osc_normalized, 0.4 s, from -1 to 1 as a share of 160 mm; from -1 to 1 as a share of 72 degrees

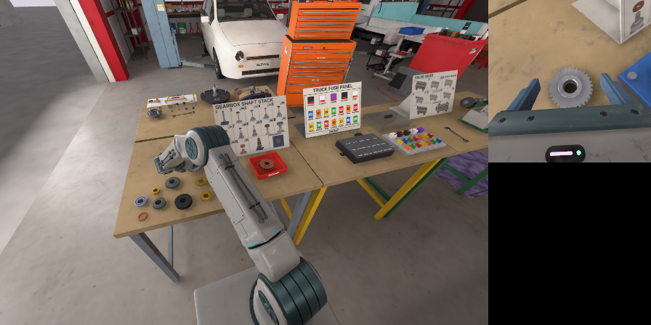R 754 152 50, 62 -45 -64, -58 -81 0, 97. Camera 1 124 723, 68 -24 -69, -33 -95 0

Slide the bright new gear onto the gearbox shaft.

[0.015, -0.008, -0.023, 0.000, 0.000, 0.000, -0.76]
